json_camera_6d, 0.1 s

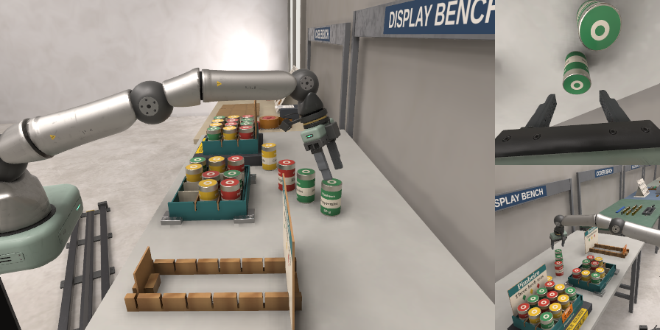R 215 12 836, 36 92 14, 54 -33 77, 70. Base. Camera 449, -5 -93 -36
{"arm": {"position": [0.215, 0.012, 0.836], "rotation": [-0.760, 0.203, 0.618, 0.540, -0.333, 0.773], "gripper": 0.070}, "base": [0.000, 0.000, 0.000]}

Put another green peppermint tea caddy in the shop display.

{"arm": {"position": [0.217, 0.031, 0.843], "rotation": [-0.760, 0.203, 0.618, 0.540, -0.332, 0.773], "gripper": 0.070}, "base": [0.000, 0.000, 0.000]}
